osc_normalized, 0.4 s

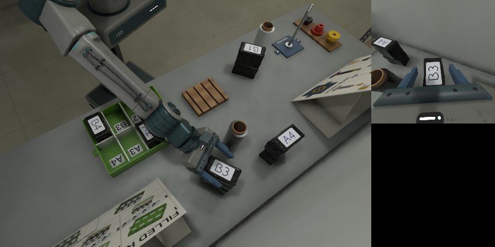R 785 -261 145, 79 15 -59, 19 -98 0, 80. Camera 792 -460 741, -26 37 -89, 78 62 3

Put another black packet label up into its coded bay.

[0.005, 0.004, -0.036, 0.000, 0.000, 0.000, -0.45]
